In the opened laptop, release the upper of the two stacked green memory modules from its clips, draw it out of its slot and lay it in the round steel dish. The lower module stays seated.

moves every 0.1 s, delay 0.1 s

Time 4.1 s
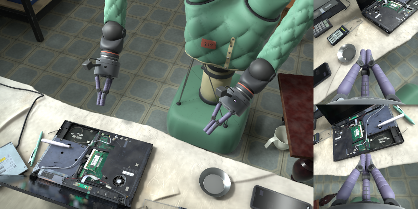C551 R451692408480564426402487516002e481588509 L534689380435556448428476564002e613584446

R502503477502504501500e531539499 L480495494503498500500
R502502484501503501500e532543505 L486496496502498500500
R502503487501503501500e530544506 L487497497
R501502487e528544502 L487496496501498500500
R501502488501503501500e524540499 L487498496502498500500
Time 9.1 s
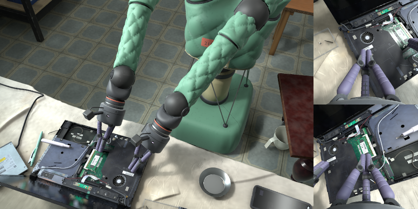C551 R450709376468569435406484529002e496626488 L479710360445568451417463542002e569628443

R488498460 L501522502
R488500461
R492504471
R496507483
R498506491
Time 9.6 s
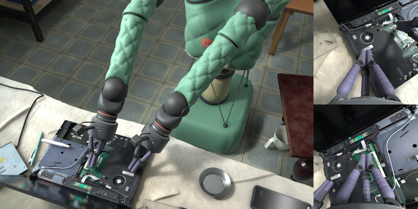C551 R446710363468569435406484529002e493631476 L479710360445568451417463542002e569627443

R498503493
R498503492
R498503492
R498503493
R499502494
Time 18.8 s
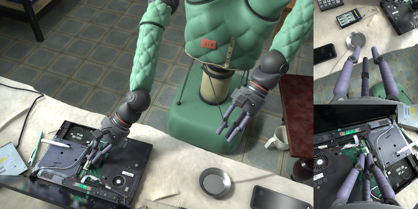C551 R447710368439564453421444526007e504635474 L550685374449569449414464537032e620583457

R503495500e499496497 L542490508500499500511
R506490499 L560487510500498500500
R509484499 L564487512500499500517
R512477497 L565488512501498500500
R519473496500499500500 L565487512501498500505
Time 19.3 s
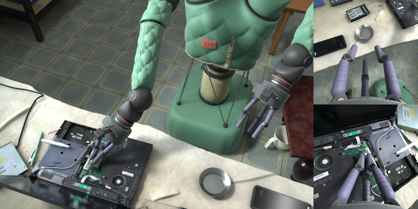C551 R449706368439564453421444526008e504631474 L572680378450569448414464535049e633574461

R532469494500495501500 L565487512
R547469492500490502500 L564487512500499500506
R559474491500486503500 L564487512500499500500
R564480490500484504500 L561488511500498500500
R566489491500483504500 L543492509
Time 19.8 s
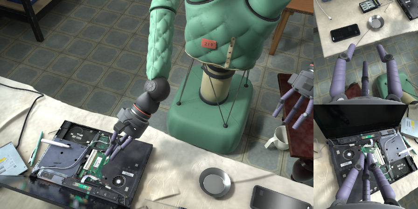C551 R469695364444562445420441515009e511619476 L599675382451569447413464533061e646565467

R567495490500482504500e524496507 L522496505
R567498490499482503500e523499505
R567499490499482503500e523501504 L500498501
R567499490499482503500e522501501
R568500491500482504500
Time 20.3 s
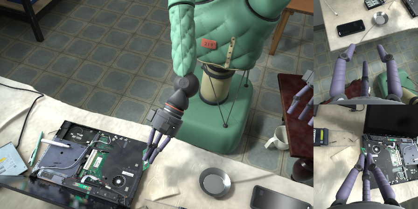C551 R497694359457559432423437494007e521617478 L605674383451569447413464533061e649563469

R568499490499482504500
R568501490499483504500
R567505490499483503500
R566511491500483503500
R565517491500483503500
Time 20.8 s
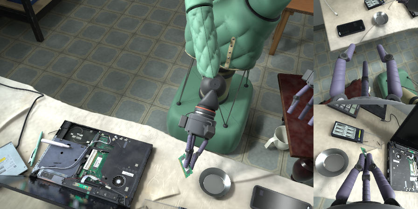C551 R524696355470557423429433478007e529618478 L605674383451569447413464532061e649563469

R560520492499484503500
R542515495499489502500
R521507499499494501500
R505500500
hold
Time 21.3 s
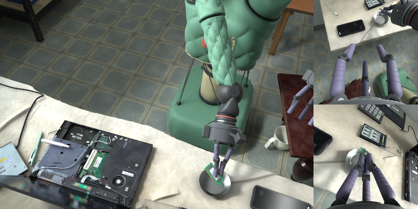C551 R543702352482556419437430466007e537625476 L605674383451569447413464533061e649563469

hold
hold
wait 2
R499496503
hold
R499496503
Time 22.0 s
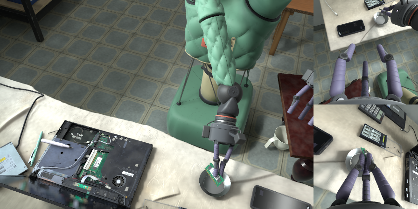C551 R543702352482556419437431466007e537624476 L605674383451569447413464532061e649563469

hold
hold
R499509498
R499519494
R498525494
R497522495
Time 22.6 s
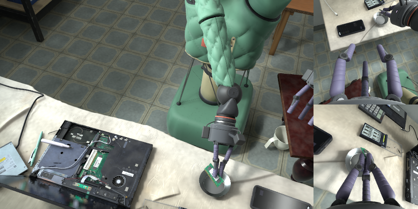C551 R542706351482556419437431466007e537629474 L605674383451569447413464532061e649563469

R497515498e500515494
R499511500e499507495
R500505501e499502494
R500502502500500500510e499499495
R500501502500500500507
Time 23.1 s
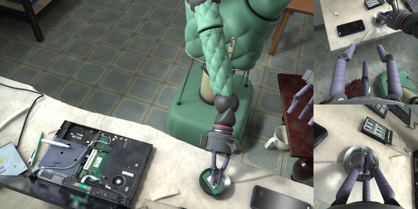C551 R542712350482555419437430467007e537632473 L605674383451569447413464533061e649563469

hold
hold
hold
hold
hold
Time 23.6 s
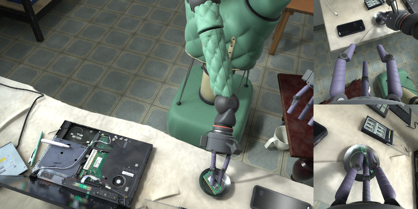C551 R542712350482555419437430466014e537632472 L605674383451569447413464532061e649563469

hold
R501498502500500500503
R502497503
R505498505
R507499506
R508499508
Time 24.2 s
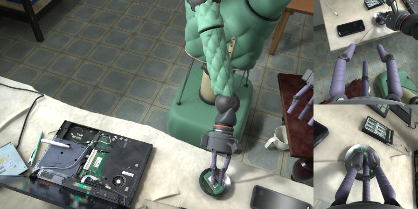C551 R543712350482556419437430466016e538632473 L605674383451569447413464533061e649563469

R508497510
R507492515
R506485520500500500508
R505468525
R502455527500500499500
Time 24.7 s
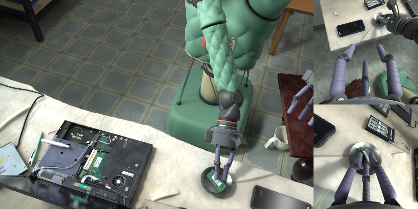C551 R546710356482555419437430466025e538626477 L605674383451569447413464533061e649563469

R483451520500504496500
R461460510500508493500
R442475501500512490500
R433487497499513488475
R430494497499513488500
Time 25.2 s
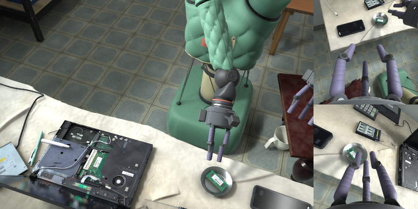C551 R534694361479557420428436473025e529612482 L605674383451569447413464533061e649563469

R430498498499513488500
R430500499499514488500
R431500498499514488500
R431501498499514488500
R431500498499514488500
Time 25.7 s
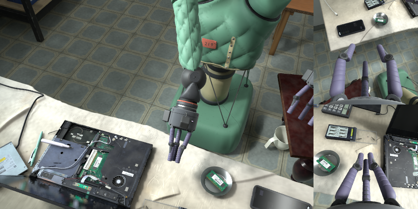C551 R505694360475560424414450489002e516613481 L605674383451569447413464533061e649563469

R431501499499514488500
R431501499499514488500
R431501498499513489500
R431503498499513489500
R432508498499513489500
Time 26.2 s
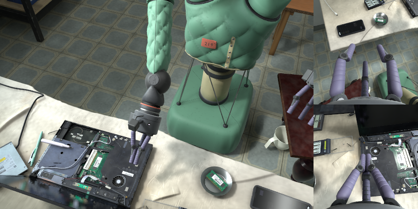C551 R478696359471563428407464506002e505613478 L605674383451569447413464533061e649563469

R434514499499513488500
R438518499499513489500e471525486
R441519499499512490500e477534490
R456513499499509493500e485531492
R475506499
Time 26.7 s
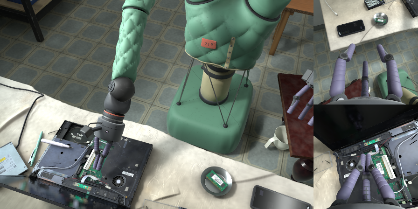C551 R448703358469569434405481526002e490622472 L605674383451569447413464532061e649563469

R492499500
hold
hold
hold
hold
hold
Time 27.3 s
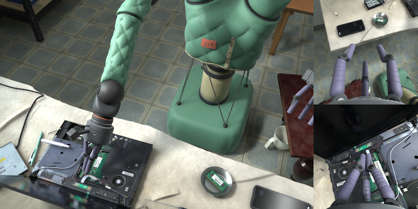C551 R444704357468569435406483528002e489623472 L605674383451569447413464533061e649563469

R501498502
R502498502
hold
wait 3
R499507502
R498515501
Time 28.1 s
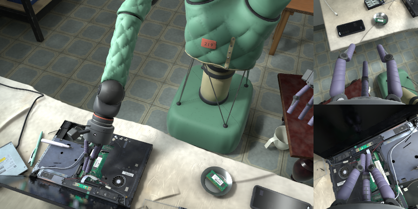C551 R445704357468569435406483528002e489623472 L605674383451569447413464533061e649563469

R498519502
R500515502
R501507505
R503502508
R503499510
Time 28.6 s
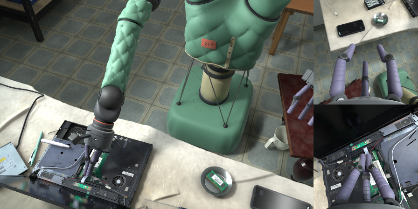C551 R444711358468569435406483528002e489628472 L605674383451569447413464533061e649563469

R504498510
R504496510
R504494511
R507492521
R510492532e499477520
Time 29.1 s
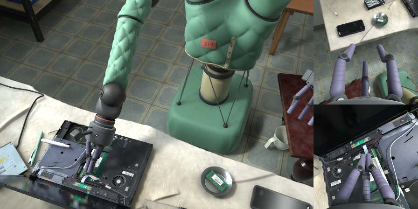C551 R445710361468569435406483528002e489624474 L605674383451569447413464533061e649563469

R512491540e501476527
R515496546e504479532
R515502543e507488531
R510507530
R505509515
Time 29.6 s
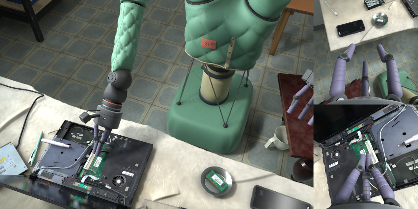C551 R450708377468568434406483528002e491616487 L605674383451569447413464533061e649563469

R501507502
R499502497
R498501494
R498499495
R499497498
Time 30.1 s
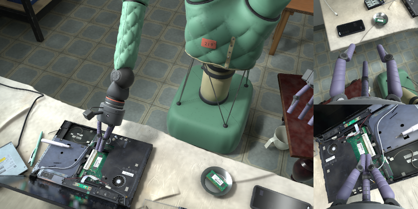C551 R451710378468569435406483528002e491618486 L605674383451569447413464533061e649563469

R501488504
R504476510
R507467516500500500523
R509466520
R510468521500500500540
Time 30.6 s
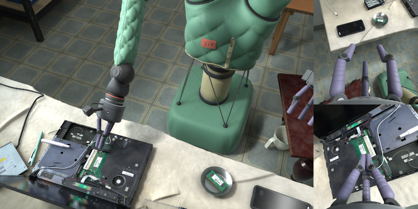C551 R452703381468569434406483528002e492609491 L605674383451569447413464533061e649563469

R510469520500500500540
R510469520500500500540
R510468521500500500540
R510469522500500499540
R510469523500500499537
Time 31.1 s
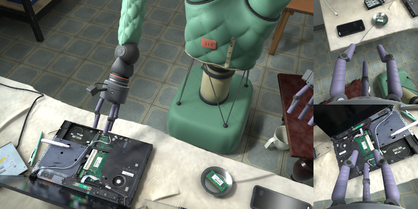C551 R456691388468568434406483529053e494599498 L605674383451569447413464533061e649563469

R511467524500500500531
R514463528
R513465526
R509477519
R503490509501500499500
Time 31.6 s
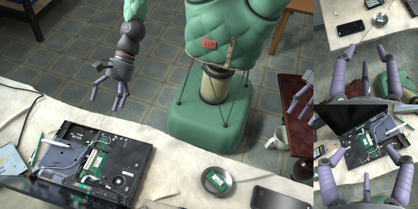C551 R461677398468568434406483529100e497586509 L605674383451569447413464533061e649563469

hold
hold
hold
hold
hold
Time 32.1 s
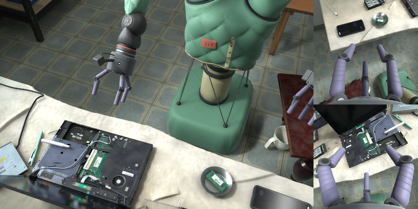C551 R462675400468569435406484528100e496583511 L605674383451569447413464533061e649563469

R500498501
hold
hold
hold
hold
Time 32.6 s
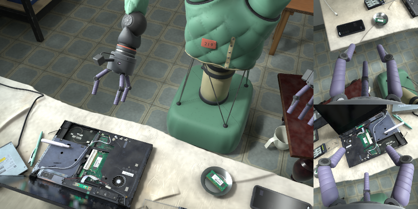C551 R462675400468569435406484528100e496583511 L605674383451569447413464533061e649563469

hold
hold
hold
hold
hold
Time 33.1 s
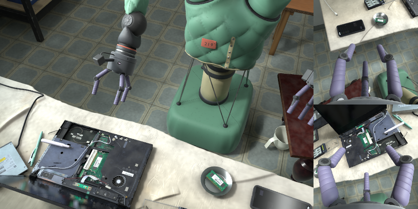C551 R462675400468569435406484528100e496583511 L605674383451569447413464533061e649563469

done
